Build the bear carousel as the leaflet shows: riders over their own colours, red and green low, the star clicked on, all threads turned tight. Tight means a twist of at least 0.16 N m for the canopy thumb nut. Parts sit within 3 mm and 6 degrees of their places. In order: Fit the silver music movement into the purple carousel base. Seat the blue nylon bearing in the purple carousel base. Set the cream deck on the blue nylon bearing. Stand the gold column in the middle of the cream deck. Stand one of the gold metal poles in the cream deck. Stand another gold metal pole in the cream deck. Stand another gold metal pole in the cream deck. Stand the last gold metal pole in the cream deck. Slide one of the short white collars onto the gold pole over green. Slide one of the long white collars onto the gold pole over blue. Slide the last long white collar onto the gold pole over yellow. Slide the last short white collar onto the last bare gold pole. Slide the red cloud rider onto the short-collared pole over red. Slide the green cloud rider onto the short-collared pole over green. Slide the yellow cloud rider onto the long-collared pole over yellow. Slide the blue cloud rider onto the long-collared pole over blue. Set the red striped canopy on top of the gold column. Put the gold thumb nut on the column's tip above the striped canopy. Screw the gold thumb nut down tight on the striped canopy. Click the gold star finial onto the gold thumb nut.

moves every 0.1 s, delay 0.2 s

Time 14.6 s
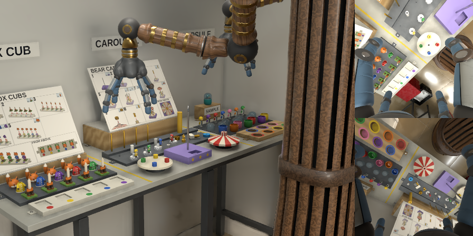C515 R558591795500600500415500447195t500363658i637500662m500637662r363500662e657488794 L456607696500600500576500565196t500610679i610500679m500390679r390500679e558552680

R490491497500505500500 L493499453e491493509
R490491497500505500500 L493499450e488495507
R490491497500506500500 L493500449e485493510
R489491496500506500500 L493500448e482498504
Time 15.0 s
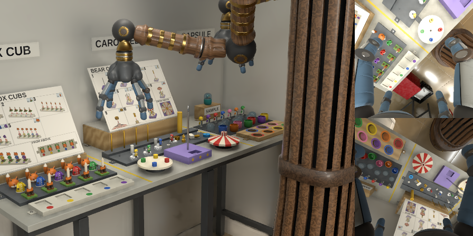C515 R553588795500600500411500455195t500363658i637500662m500637662r363500662e654488795 L453607676500600501576500564196t500610679i610500679m500390679r390500679e556551682

R489490497500505500500 L493500449e479499503
R489491497500505500500 L493500448e476498503
R489492496500506500500 L493500447e474501499
R489492496500506500500 L493500447e470498501
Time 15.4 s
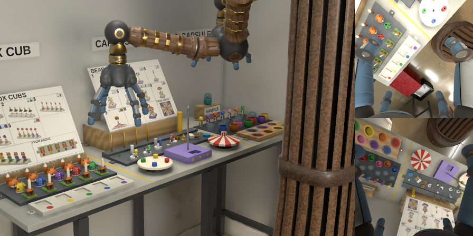C515 R549584794500600500407500463195t500363658i637500662m500637662r363500662e650487796 L450607654500600500577500564196t500610679i610500679m500390679r390500679e548550684

R489492497500505500500 L493500448e468498500
R489492497500505500500 L493500449e464495500
R490492497500506500500 L494500449e465500494
R490492497501506500500 L494500451e464500492
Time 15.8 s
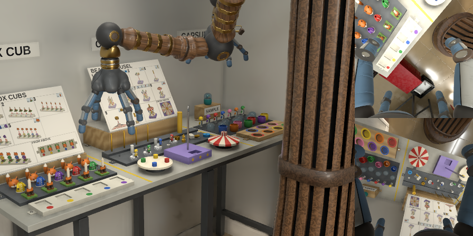C515 R544581793500600500404500472195t500363658i637500662m500637662r363500662e645486796 L447607632500600501576500564196t500610679i610500679m500390679r390500679e535550683

R490493497501506500500 L494500452e463498491
R490493497500505500500 L493499453e467502485
R491494497500505500500 L494500455e470504482
R492494497500506500500 L495500457e467497487
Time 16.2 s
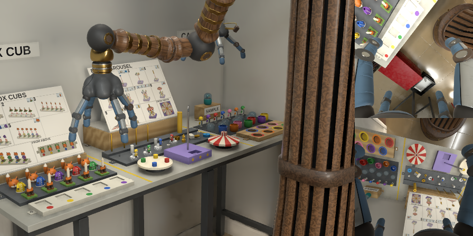C515 R539578793500600500402500481195t500363658i637500662m500637662r363500662e641486796 L444607610500600501576499564196t500610679i610500679m500390679r390500679e518549680

R492494498500506500500 L495500460e469497486
R493494498500506500500 L495499463e476503481
R494494498500505500500 L496500465
R494495498500505501500 L496500467
